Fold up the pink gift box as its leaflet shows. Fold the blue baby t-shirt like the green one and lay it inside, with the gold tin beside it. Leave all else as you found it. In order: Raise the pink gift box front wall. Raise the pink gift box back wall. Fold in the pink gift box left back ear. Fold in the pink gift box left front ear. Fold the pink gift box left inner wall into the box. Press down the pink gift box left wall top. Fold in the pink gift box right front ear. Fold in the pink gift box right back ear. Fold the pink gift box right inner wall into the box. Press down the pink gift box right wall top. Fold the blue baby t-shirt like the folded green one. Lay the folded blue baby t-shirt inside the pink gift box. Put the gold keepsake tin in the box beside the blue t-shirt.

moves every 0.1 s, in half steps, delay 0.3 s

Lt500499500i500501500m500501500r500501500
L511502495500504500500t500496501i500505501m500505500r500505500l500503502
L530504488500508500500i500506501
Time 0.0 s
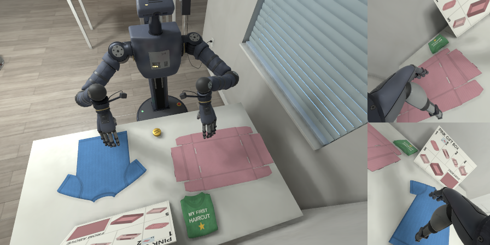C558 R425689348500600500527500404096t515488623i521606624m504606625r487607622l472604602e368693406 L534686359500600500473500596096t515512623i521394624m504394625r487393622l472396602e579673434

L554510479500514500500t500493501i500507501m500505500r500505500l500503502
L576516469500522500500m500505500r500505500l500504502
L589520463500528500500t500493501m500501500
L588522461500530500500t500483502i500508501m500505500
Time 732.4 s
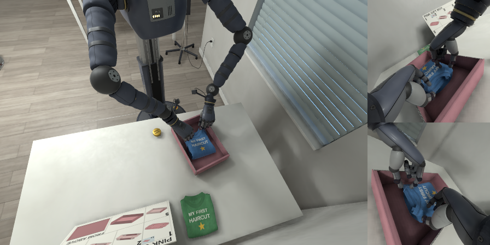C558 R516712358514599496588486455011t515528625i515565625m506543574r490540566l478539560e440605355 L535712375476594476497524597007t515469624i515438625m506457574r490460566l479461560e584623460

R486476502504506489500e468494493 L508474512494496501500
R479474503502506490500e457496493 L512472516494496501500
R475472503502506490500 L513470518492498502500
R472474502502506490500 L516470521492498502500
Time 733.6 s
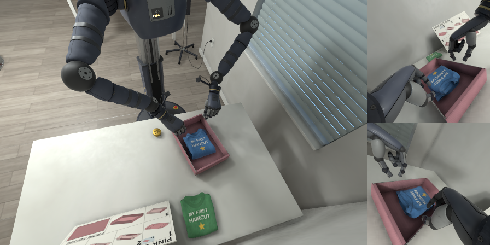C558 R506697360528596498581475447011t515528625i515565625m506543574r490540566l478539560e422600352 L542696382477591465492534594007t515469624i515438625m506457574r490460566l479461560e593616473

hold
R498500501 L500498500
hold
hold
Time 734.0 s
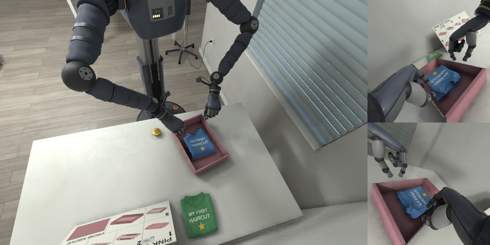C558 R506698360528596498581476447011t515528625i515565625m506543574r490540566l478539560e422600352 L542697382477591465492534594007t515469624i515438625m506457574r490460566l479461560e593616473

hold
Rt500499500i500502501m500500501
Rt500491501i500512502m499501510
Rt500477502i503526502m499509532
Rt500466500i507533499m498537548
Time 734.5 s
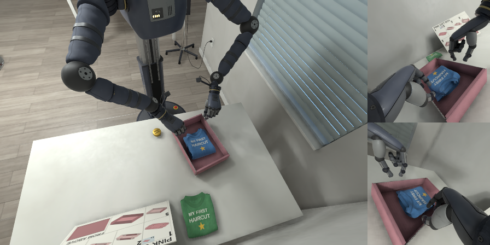C558 R506698360528596498581476447011t515528625i515565625m506543574r490540566l478539560e422600352 L542696382477591465492534594007t515469624i515438625m506457574r490460566l479461560e593616473

Rt501469497i506526497m500560539
Ri506515496m501553518
Rm502529502
Rt500497499i502503499m501510499
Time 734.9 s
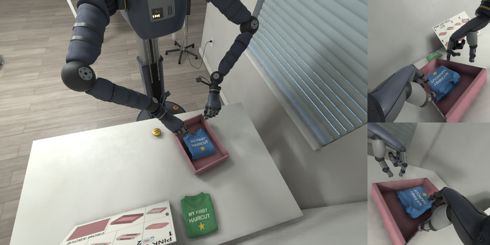C558 R506698360528596498581476447064t515501626i519596627m505563617r490540566l478539560e422600352 L542696382477591465492534594007t515469624i515438625m506457574r490460566l479461560e593616473

hold
R495500503t500508501i500493501m500495500 L501498502
R468500508502496504500t500516501i500484501m500488500e466500503 L513490509497496499500
R442502514502492510500t500515501i500485501m500488500e444494504 L527480516495494498500
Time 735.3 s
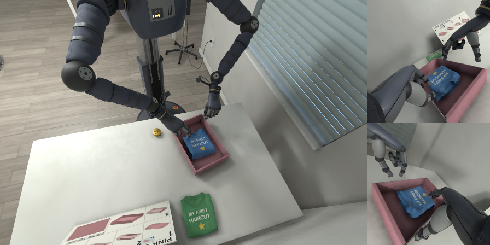C558 R506698360528596498581476447096t515488623i524606624m506605625r490540566l478539560e422600352 L542696382477591465492534594007t515469624i515438625m506457574r490460566l479461560e593616473

R431502517502490510500t499505500i500494500m500489500e446486503 L532474521496492500500
R431504519502490510500t499504500i500496500m500495500e459480502 L532470521496492500500
R440504517502490510500t500503500i500499500m500499500e468480502 L536470521496492500500
R447506514501490513500t500509500i500497500m500499500r500500499l501500499e474482501 L538470520496492500500
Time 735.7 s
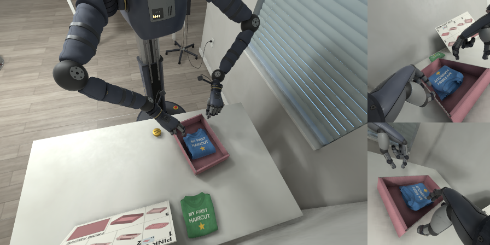C558 R498698362524597500584480450074t516503624i524591625m506594625r490540566l478539560e416599353 L546694384479590463490536593007t515469624i515438625m506457574r490460566l479461560e595615476

R453508513501490513500t500501500i500499500r500500501l501500500 L539470522496492500500
R459510512502490510500m500498500 L540470523495492498500
R464510512502494508500r500500501 L538468524493490499500
R468514513501496506500m500499500 L538466524493490499500
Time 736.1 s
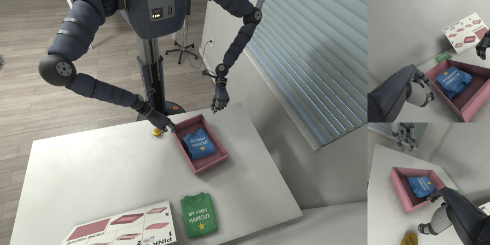C558 R485699365516599503589487456066t515508624i524588625m506590625r490540565l479539559e408595353 L553687388481589459484539591007t515469624i515438625m506457574r490460566l479461560e598611484

R471516509500496504500e480510509 L541466527493488499500
R473520508500496504500e473516513 L542466529495488498500
R476524509502496504500 L541464527494488496500
R480526509502496504500 L543460526492488497500
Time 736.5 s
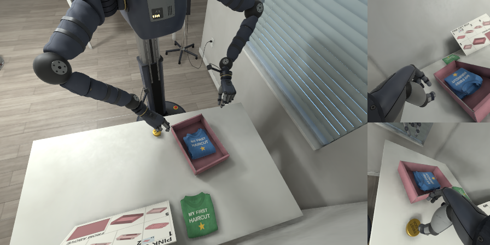C558 R478702368510599504591492460067t515506624i524588625m506589625r490540566l479539560e405594353 L562680393485587453478543587007t515469624i515438625m506457574r490460566l479461560e600606493

R485528507 L545460530493488499500
R490528507499498503500 L544464528493490499500
R494518505499498503500 L528478518
L510492507500498500500
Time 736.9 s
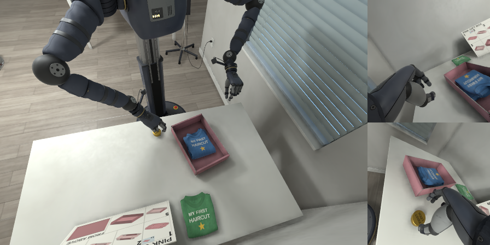C558 R473706370508600505593495462067t515506624i524588625m506589625r490540566l479539560e401597356 L570673398491585448472547583007t515469624i515438625m506457574r490460566l479461560e601600503

hold
hold
hold
hold
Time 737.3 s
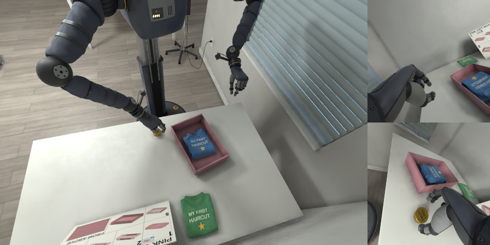C558 R472710371506600505593496464067t515506624i524588625m506589625r490540566l479539560e401600356 L577667402493584446468550581007t515469624i515438625m506457574r490460566l479461560e601596509

R500504500
R501510497
R500520496
R499524494
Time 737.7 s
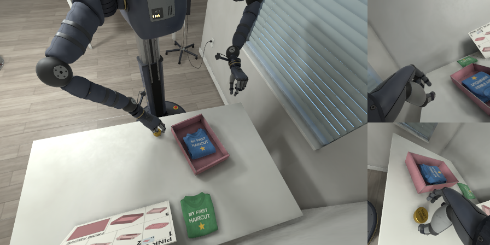C558 R472710371506600505593496464067t515506624i524588625m506589625r490540566l479539560e401600356 L577668402494584446468550581007t515469624i515438625m506457574r490460566l479461560e601596508

R498526496
R499528498
R500528500
R500526500
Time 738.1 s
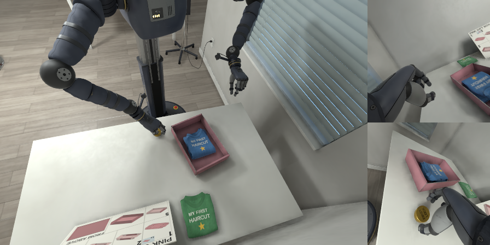C558 R472714370506600505593496464067t515506624i524588625m506589625r490540566l479539560e402602357 L577668402493584446468550581007t515469624i515438625m506457574r490460566l479461560e601596508

R500520500
R500514500
hold
R500502500
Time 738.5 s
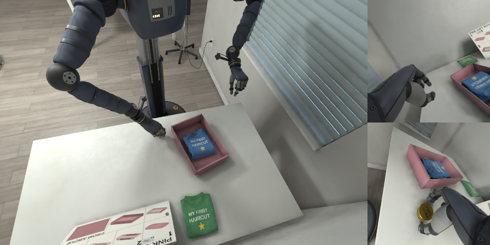C558 R471719370506600505593496464067t515506624i524588625m506589625r490540566l479539560e403607359 L577668402493584446468550581007t515469624i515438625m506457574r490460566l479461560e601596508

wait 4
Rt500505500i500495500m500495500
hold
Rt500505500i500495500m500495500
Rt500504500i500495500m500495500
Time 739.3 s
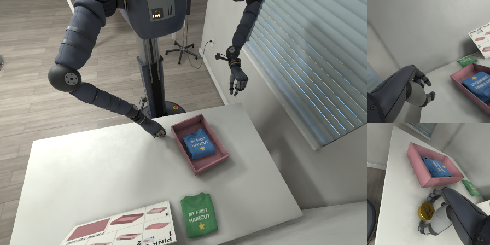C558 R471721370506600505593496464067t515506624i524588625m506589625r490540566l479539560e404609359 L577668402493584446468550581007t515469624i515438625m506457574r490460566l479461560e601596508

Rt500504500i500495500m500495500
Rt500504500i500495500m500495500
Rt500504500i500495500m500495500
Rt500504500i500495500m500495500
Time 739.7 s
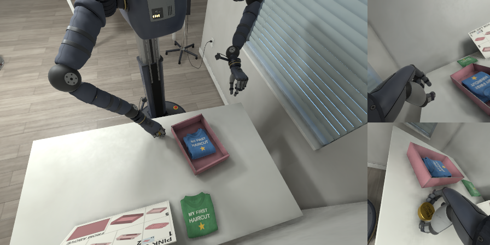C558 R471721370506600505593496464056t515511624i524582625m506583625r490540566l479539560e404609359 L577668402493584446468550581007t515469624i515438625m506457574r490460566l479461560e601596508

Rt500504500i500495500m500495500
Rt500499500i500501500m500495500
Rt500505500i500498500m500499500r500500499l500500499
Rt501511499i500496500m500497499r500500497l500500497
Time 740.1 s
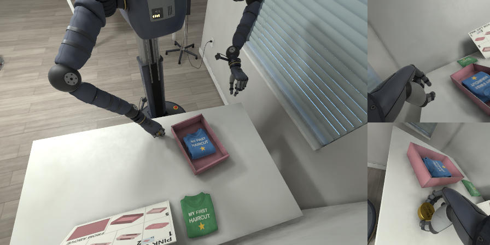C558 R471721370506600505593496464047t515515624i524577625m506577625r490540566l479539560e404609359 L577668402493584446468550581007t515469624i515438625m506457574r490460566l479461560e601596508

Rt501517497i499493499m500495498
Rm500494498r500500497
Rt501515497i499491498m500492498r500500497l501500498
Rm500491498l501501498
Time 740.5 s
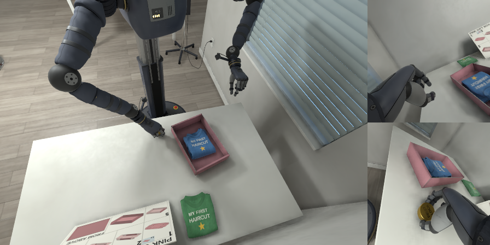C558 R471721370506600505593496464044t515516625i524576626m506575626r490540565l479539558e404609359 L577668402493584446468550581007t515469624i515438625m506457574r490460566l479461560e601596508

Rr500500497l501501498
Rm500492498r500500497l500500498
hold
Rt501516498m500493498r500501497l500500498
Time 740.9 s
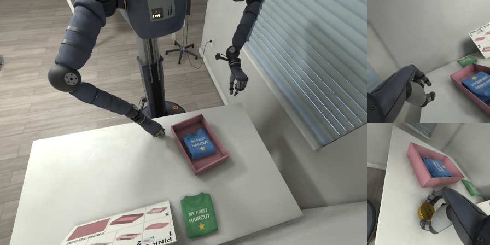C558 R471721370506600505593496464043t515516624i524575625m506575625r490540561l479540555e404609359 L577668402493584446468550581007t515469624i515438625m506457574r490460566l479461560e601596508

hold
hold
Rr500501498l500501498
hold
R502500499
Rr499502499l500501500
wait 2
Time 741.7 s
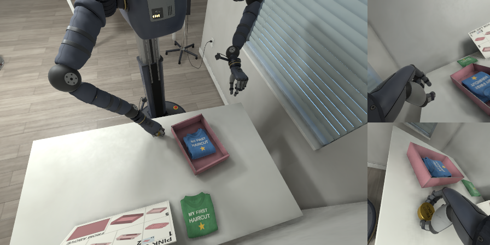C558 R471721370506600505593496464043t515516624i524575625m506574625r490541557l479541552e404609359 L577668402493584446468550581007t515469624i515438625m506457574r490460566l479461560e601596508

R500484500
R500470500
R500464500
R501466502
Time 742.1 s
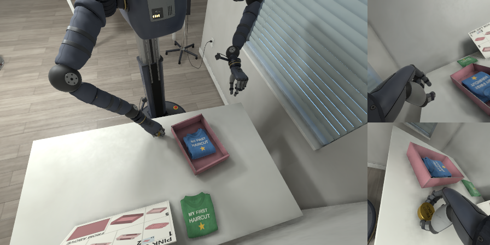C558 R472721370506600505593496464043t515516624i524575625m506574625r490543556l478542551e404609359 L577668402493584446468550581007t515469624i515438625m506457574r490460566l479461560e601596508

R501466502
R503464501500498500500
R509462500500492500500
R517460503501484502500
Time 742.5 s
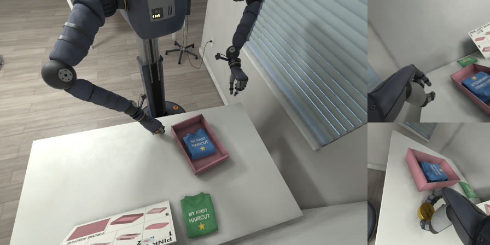C558 R472714370506600505593496464043t515516624i524575625m506574625r490543556l478542551e403603357 L577668402493584446468550581007t515469624i515438625m506457574r490460566l479461560e601596508

R529458504501480502500
R538458506500480500500
R544466508500480500500
R548478508500478500500
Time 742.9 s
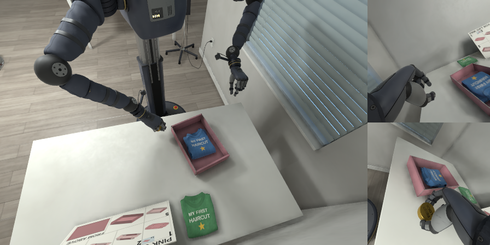C558 R474707370505600505595496469043t515516624i524575625m506574625r490543556l478542551e403596355 L576668402494584446468550581007t515469624i515438625m506457574r490460566l479461560e601596508

R554488508502476499500
R562494504500472500500
R570496503500470500500
R578498501500472500500
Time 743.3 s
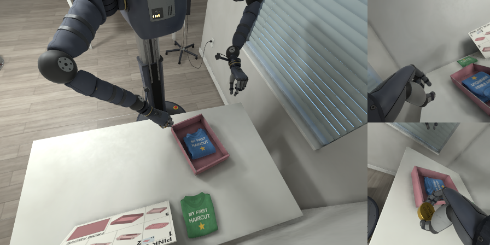C558 R484699372504600506599496487043t515516624i524575625m506574625r490543556l478542551e412590351 L577668402494584446468550581007t515469624i515438625m506457574r490460566l479461560e601596508

R580498502500472500500
R579498505500470500500
R569498505500470500500
R559500508500474500500e537522509
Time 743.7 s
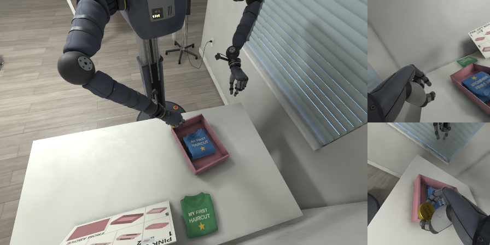C558 R500699372503600507600497508043t515516624i524575625m506574625r490543556l478542551e426589349 L577668402494584446468550581007t515469624i515438625m506457574r490460566l479461560e601596508

R548504508500478500500e525528511
R538508511500484500500
R533514513501488497500
R528522513499488498500
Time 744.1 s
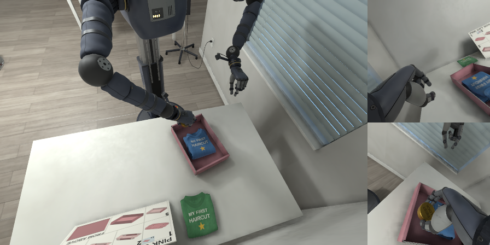C558 R514699373501600508596497528043t515516624i524575625m506574625r490543556l478542551e439591350 L577668402493584446468550581007t515469624i515438625m506457574r490460566l479461560e601596508

R522526514499488498500
R518526514499488498500
R509518509
hold
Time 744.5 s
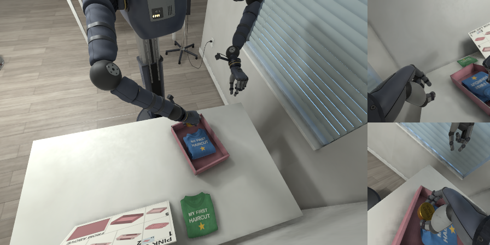C558 R521702376501600508593497538043t515516624i524575625m506574625r490543556l478542551e443599353 L577668402494584446468550581007t515469624i515438625m506457574r490460566l479461560e601596508

R500498500500500500500
hold
R500500500
R500506500
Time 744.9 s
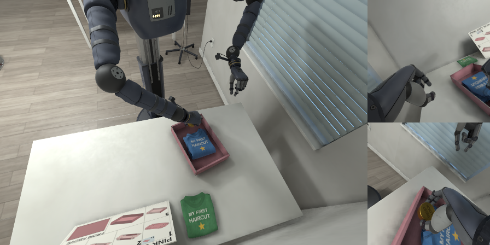C558 R522705377501600508591496542043t515516624i524575625m506574625r490543556l478542551e445604355 L577668402493584446468550581007t515469624i515438625m506457574r490460566l479461560e601596508

R500512500
R500520500
R500528500
R500532500
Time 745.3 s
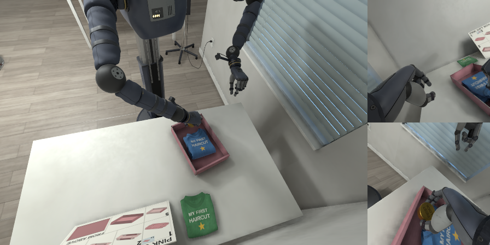C558 R523706377501600508591496542043t515516624i524575625m506574625r490543556l478542551e445604355 L577668402493584446468550581007t515469624i515438625m506457574r490460566l479461560e601596508

R500532500
R500530500
R498530501
R500524500
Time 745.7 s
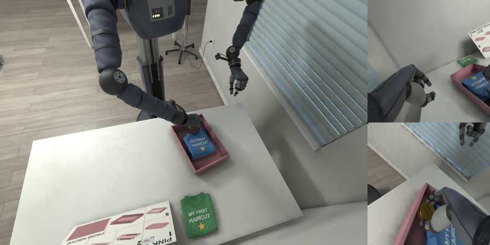C558 R523712377500600508591496542043t515516624i524575625m506574625r490543556l478542551e445610358 L577668402493584446468550581007t515469624i515438625m506457574r490460566l479461560e601596508

R500516500
R500512500
R498514501
R500512500
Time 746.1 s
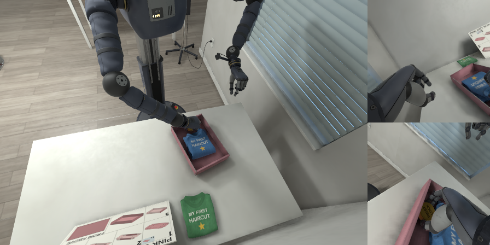C558 R523718377501600508591496542043t515516624i524575625m506574625r490543556l478542551e445616361 L577668402493584446468550581007t515469624i515438625m506457574r490460566l479461560e601596508

R502508499
R500504500
hold
hold
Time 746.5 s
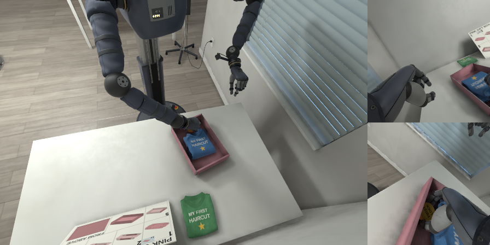C558 R523720377501600508591496542043t515516624i524575625m506574625r490543556l478542551e445619363 L577668402493584446468550581007t515469624i515438625m506457574r490460566l479461560e601596508

hold
Rt501512498i499494499m500495498
Rt500504500i500498500m500498500
R500502500t500499500i500501500m500501500
Rt500498500i500502500m500502500
Rt500497500i500503500m500503500
Rt500496500i500504500m500504500
Rt500494500i500507500m500508500r500498504l501498503
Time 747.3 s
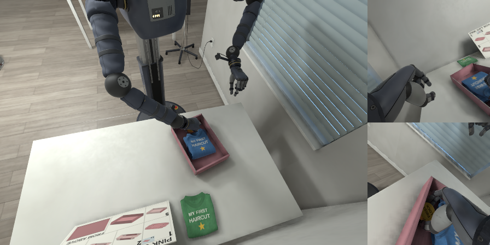C558 R523721377501600508591496542046t515515624i524576625m506575625r490543556l478542551e445619363 L577668402493584446468550581007t515469624i515438625m506457574r490460566l479461560e601596508

Rt500494500r500499504l500499503
Rr500498507l501498505
Rt501497500r500500504l500499502
Rr500500504l500500502
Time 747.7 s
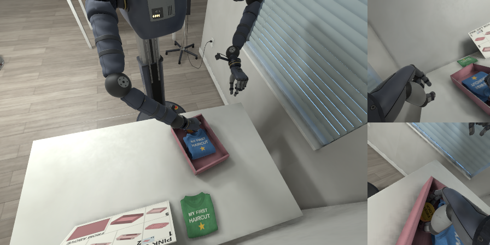C558 R523721377501600508591496542056t515510624i524582625m506582625r490542558l478541553e445619364 L577668402493584446468550581007t515469624i515438625m506457574r490460566l479461560e601596508

Rt500501500r500500502l500500502
Rr500500502
Rr500500502
Rl501500501
Rt500501500r500499501l501500501
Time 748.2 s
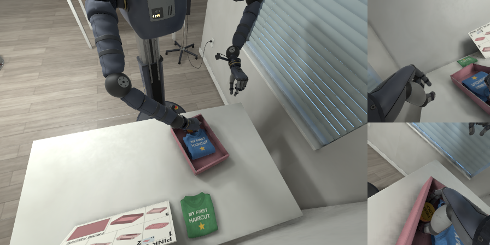C558 R523721377501600508591496542062t515507624i524584625m506584625r490541563l478540557e445619364 L577668402493584446468550581007t515469624i515438625m506457574r490460566l479461560e601596508

Rt500501500r500499501
R500498500l500499501
R500492500t500501500
R498482501t500501500e502478486
R497470499
R500460500
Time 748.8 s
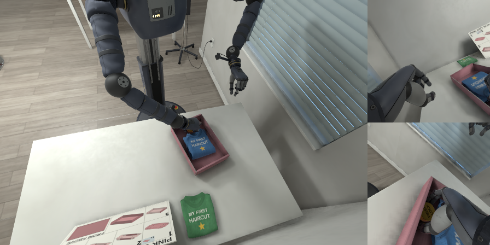C558 R523721377501600508591496542061t515508624i524584625m506584625r490540566l479539559e445619364 L577668402493584446468550581007t515469624i515438625m506457574r490460566l479461560e601596508

R500454500
R500454500
R500454500
R500456500
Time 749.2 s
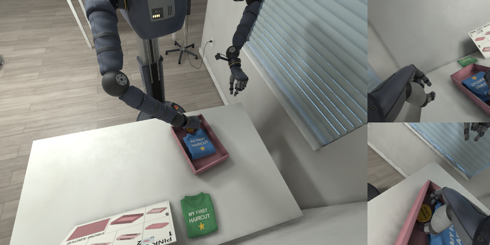C558 R522715377501600508591496542060t515509624i524584625m506584625r490540566l478539559e445613360 L577668402493584446468550581007t515469624i515438625m506457574r490460566l479461560e601596508

R500466500
R500476500
hold
R500496500
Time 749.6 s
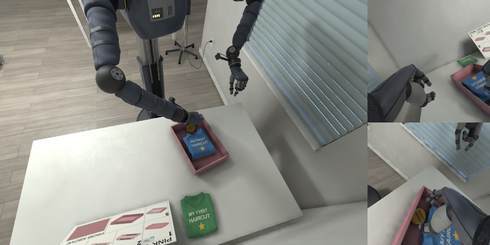C558 R523706377501600508591496542060t515509624i524584625m506584625r490540566l478539559e444604355 L577668402493584446468550581007t515469624i515438625m506457574r490460566l479461560e601596508

hold
hold
R488486499502504499500t500496500i500505500m500504500 L499500503t500505500i500494500
R473472499503510496500t500488500i500513500m500513500 Lt500514500i500486500
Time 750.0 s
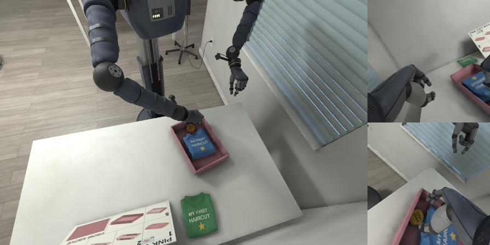C558 R523702377501600508591496542060t515509624i524584625m506584625r490540566l478539559e444601354 L577668402493584446468550581007t515469624i515438625m506457574r490460566l479461560e601596508

R452454496506518493500t500480499i500517500m500520500 L498500505t500521500i500478500
R436442495507524490500t500483498i500514499m500517500 L496500506t500526500i499474500
R426442493508526489500 Lt500527500i500474500
R422452494508526489500i500505499 L497498504t500522499i500481499
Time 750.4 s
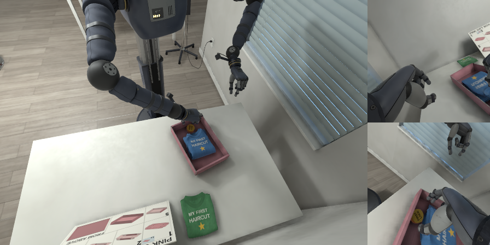C558 R519698377503600509593494537076t515502625i524593626m506593625r490540566l478539559e441598353 L577668402493584446468550581020t515478624i516429625m506457574r490460566l479461560e601596509

R419462491505526491500 L498500505t500514498i500488498
R419468491503524492500e400476509 L498500505
R417472492504524494500e388490521 L500500504
R414474491504524494500e384490530 L500500504
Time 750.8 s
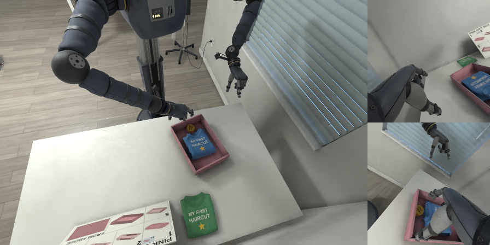C558 R503687376513598513597485518096t515488623i524605624m506606625r490540566l478539559e423588349 L576668403493584446468550581066t515509624i515398625m506457574r490460566l479461560e601596509

R412474490503524492500e377494544 L498500505
R412478490503522492500e375500558
R422482490502520495500e389506565 L497498504
R434486491503516496500 L498500505
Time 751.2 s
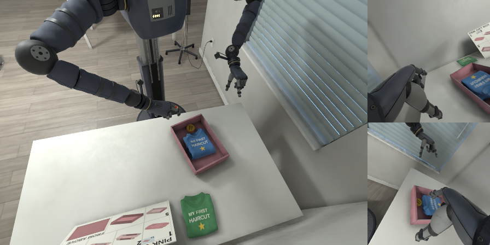C558 R488681374519597512598480502096t515488623i524606624m506606625r490540566l478539559e400584353 L576668404493584446468550581071t515512623i515395624m506457574r490460566l479461560e601595510

R442490494503514496500
R458494495501512497500
R474496497501508497500e459512541
R483496497501504497500e470512534 L500500500
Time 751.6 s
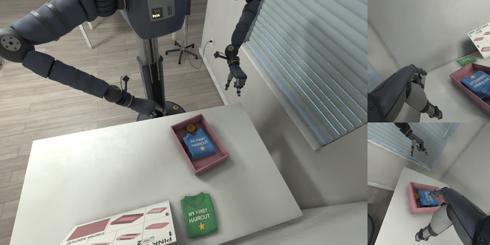C558 R470676372526596510596475485096t515488623i524606624m506606625r490540566l478539559e376585367 L576668405494584446468550581072t515512623i515395624m506457574r490460566l479461560e601595511

R481498498502504499500e475512532
R483498497499504498500e479510530
R481498498499504498500e479508530 L499500503
R483498497500506500500e482504524
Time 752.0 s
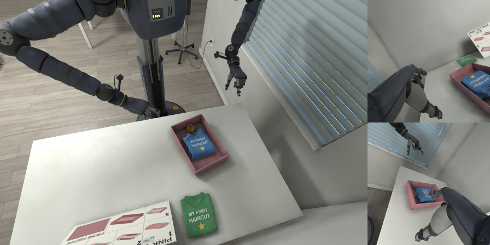C558 R464675372528596509594474480096t515488623i524606624m506606625r490540566l478539559e366587377 L576668405493584446468550581072t515512623i515395624m506457574r490460566l479461560e601595511

R483498497502504499500e485500520
R483498497501504497500e485498520
R483498497e485498520
R483498497499504498500
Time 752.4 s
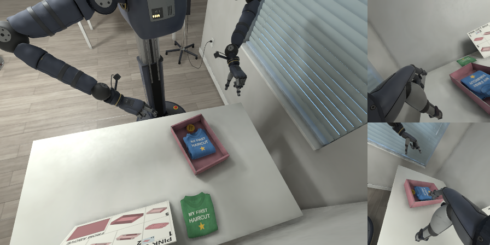C558 R460675371529595508594474477096t515488623i524606624m506606625r490540566l478539559e361588383 L575668406493584446468550581072t515512623i515395624m506457574r490460566l479461560e601595511

R481496498499506498500
R477498498501506497500 L499500503
R477500498501506497500
R474500497500506500500
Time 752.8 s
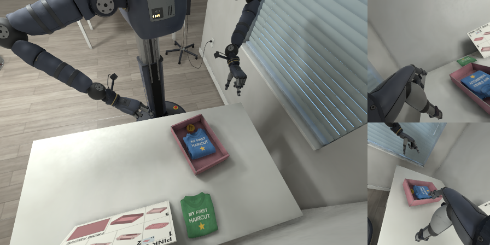C558 R457675370530595507593472475096t515488623i524606624m506606625r490540566l478539559e359588387 L575668406493584446468550581072t515512623i515395624m506457574r490460566l479461560e601595511

R473498495500506500500
R473498495501506497500 L501500502
R474498497501506497500
R474498497499506498500
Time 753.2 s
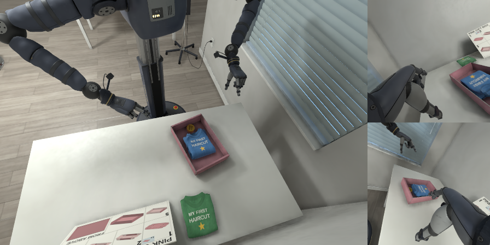C558 R452674370532595506591471471096t515488623i524606624m506606625r490540566l478539559e355587393 L575668406493584446468550581072t515512623i515395624m506457574r490460566l479461560e601595511

R469498495499508498500 L499500503
R462500494501508497500 L498500505
R467500496502506499500e486506542
R484500499
